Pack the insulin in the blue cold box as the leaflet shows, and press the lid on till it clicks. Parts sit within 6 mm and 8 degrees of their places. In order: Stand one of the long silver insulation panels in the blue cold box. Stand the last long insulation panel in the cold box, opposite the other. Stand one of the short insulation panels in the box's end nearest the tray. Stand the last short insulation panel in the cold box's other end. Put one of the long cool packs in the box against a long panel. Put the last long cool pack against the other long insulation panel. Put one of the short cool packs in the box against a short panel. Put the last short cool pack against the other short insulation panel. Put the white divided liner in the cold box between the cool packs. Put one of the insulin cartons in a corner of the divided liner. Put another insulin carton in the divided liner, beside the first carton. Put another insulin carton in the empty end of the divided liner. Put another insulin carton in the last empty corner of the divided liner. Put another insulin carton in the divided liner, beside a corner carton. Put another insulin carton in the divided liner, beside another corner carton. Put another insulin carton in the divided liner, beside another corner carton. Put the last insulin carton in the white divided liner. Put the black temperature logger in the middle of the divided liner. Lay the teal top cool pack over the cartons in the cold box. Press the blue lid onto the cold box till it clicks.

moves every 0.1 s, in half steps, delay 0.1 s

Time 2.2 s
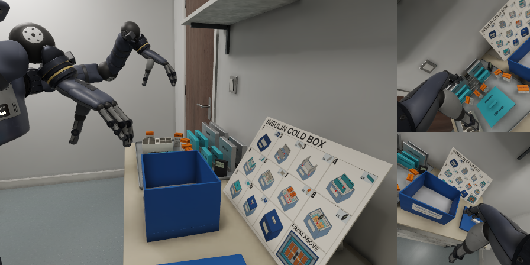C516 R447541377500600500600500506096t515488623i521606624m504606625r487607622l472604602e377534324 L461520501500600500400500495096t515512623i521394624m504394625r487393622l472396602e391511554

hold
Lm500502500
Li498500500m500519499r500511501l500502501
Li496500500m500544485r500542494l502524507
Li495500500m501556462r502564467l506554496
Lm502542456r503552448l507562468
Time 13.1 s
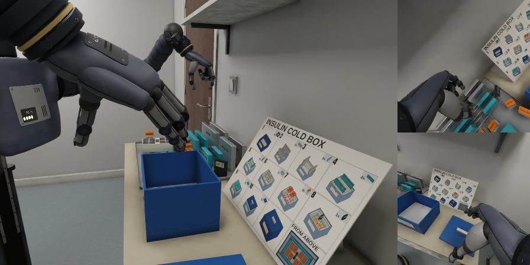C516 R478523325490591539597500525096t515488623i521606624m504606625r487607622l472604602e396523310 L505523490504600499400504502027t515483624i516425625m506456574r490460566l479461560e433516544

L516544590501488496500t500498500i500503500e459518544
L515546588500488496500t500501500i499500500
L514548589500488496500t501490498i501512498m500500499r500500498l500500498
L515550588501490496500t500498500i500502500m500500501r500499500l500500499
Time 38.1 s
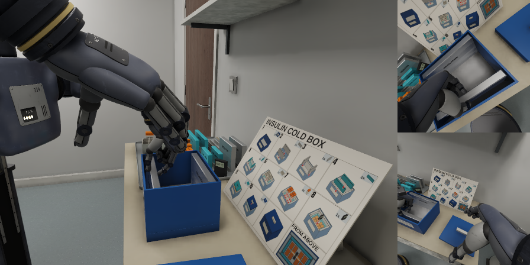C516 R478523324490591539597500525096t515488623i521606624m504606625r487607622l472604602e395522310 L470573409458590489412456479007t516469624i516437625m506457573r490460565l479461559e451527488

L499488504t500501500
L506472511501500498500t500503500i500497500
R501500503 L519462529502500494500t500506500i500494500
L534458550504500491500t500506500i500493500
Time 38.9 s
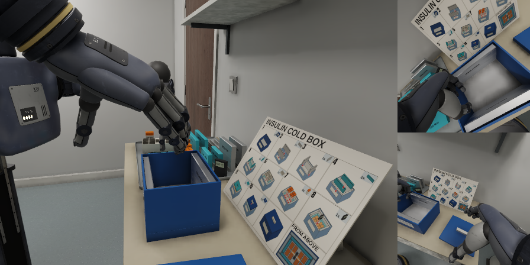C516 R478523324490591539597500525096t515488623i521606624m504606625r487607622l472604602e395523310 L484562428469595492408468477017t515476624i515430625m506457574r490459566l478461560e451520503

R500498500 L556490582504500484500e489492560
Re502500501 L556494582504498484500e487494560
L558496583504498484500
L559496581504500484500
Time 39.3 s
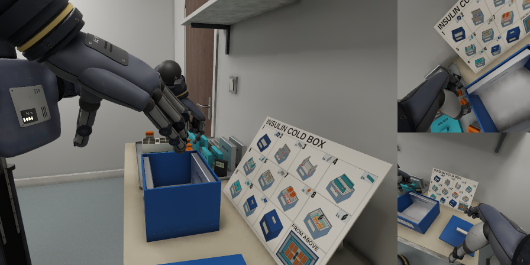C516 R478522324490591539597500525096t515488623i521606624m504606625r487607622l472604602e396523311 L495560444480598494405479476017t515476624i515430625m506457574r490459566l478461560e449519513

L556502582504500484500
L557500580504498484500
L559502581504498484500e484500541
L559504581505500483500e481500542
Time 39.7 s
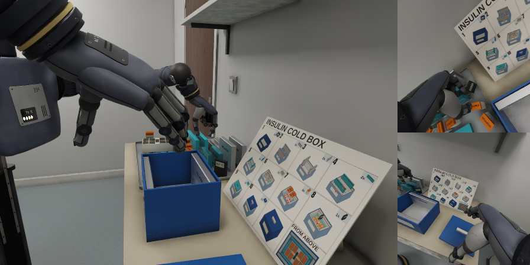C516 R478523324490591539597500525096t515488623i521606624m504606625r487607622l472604602e395522310 L508560462491600497404490475017t515476624i515430625m506457574r490459566l478461560e445519524

L556506582505500483500e479502541
L556508582504498484500
L557512580504498484500
L556522578504500484500
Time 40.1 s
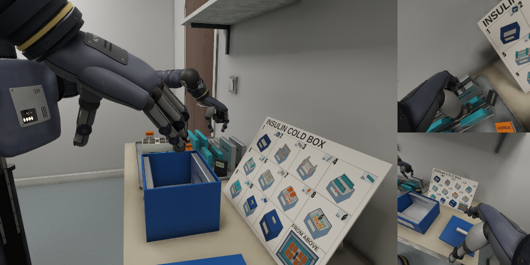C516 R478523324490591539597500525096t515488623i521606624m504606625r487607622l472604602e396523311 L522562481503600501403503474017t515476624i515430625m506457574r490459566l478461560e441520533

L550530571503500486500
L538536556503498488500
L527536536504498491500
L512530518502500494500
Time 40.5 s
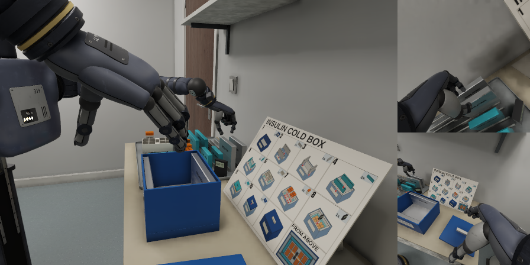C516 R478523325490591539597500525096t515488623i521606624m504606625r487607622l472604602e396523311 L532569495512599503404513474017t515476624i515430625m506457574r490459566l478461560e438524537

L504520506
hold
hold
hold
L497516501e500500500
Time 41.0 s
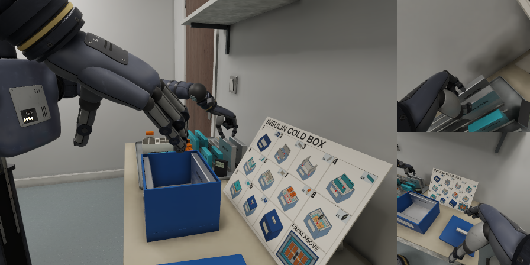C516 R478523324490591539597500525096t515488623i521606624m504606625r487607622l472604602e396523311 L533572496514599504404514474017t515476624i515430625m506457574r490459566l478461560e438527538

L497532501t500497500i500504500e500504500
L499536502i501504499
L500530500i500503500
L500518500t500497499i500504499
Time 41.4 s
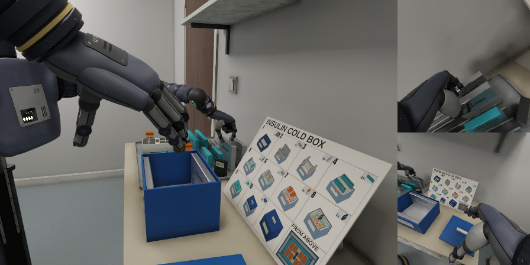C516 R478523324490591539597500525096t515488623i521606624m504606625r487607622l472604602e396523310 L533578497514599504404514474014t515474624i515433625m506457574r490459566l478461560e438528538

Lt500493498i500508498m500500498r500500498l501500498
Lt500499500i500501500m500499500r501500500l501500500
Lt500496499i501504499m500500499r500500498l500500499
Lt500491498i501508498m500500497r500500497l500500497
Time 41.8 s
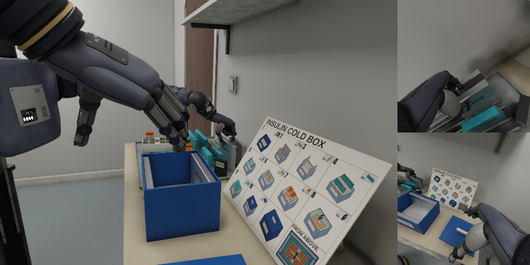C516 R478523324490591539597500525096t515488623i521606624m504606625r487607622l472604602e396523311 L533580496514599504404514474008t515470623i515437624m506457573r490459565l479461559e438529537

L500496500t501489497i502511496l501500497
L499476497i501510497m500500497r500500497
L496450494500502500500t501489497i501510497m500500497r500500497l501499498
L491428484499506502500m500500497l500500498
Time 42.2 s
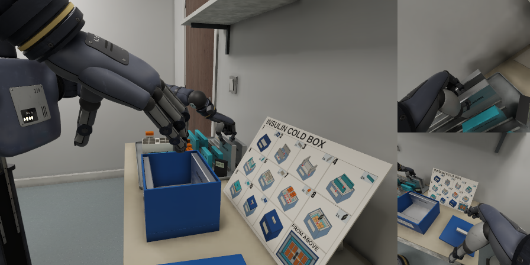C516 R478523324490591539597500525096t515488623i521606624m504606625r487607622l472604602e396523311 L533578496514599504405514474006t515469623i516438624m506457570r490460562l479461556e438528538

L487414473499508502500m500500497r500500497l500500498
L482412459500512500500m500500497r500499497l500500498
L476420446500516500500e506460491
L471430433499520502500i502511497m500500497r500499498l500499498
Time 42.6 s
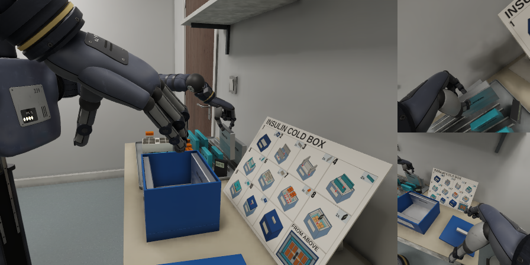C516 R478523324490591539597500525096t515488623i521606624m504606625r487607622l472604602e396523311 L530561490514599503403514480006t515468623i515438624m506456566r490459559l479460553e438522538

L465438424499524502500
L463446419500526500500
L463452414500528500500t501489497m500499499r500499499l500499499
L460462411501528503500
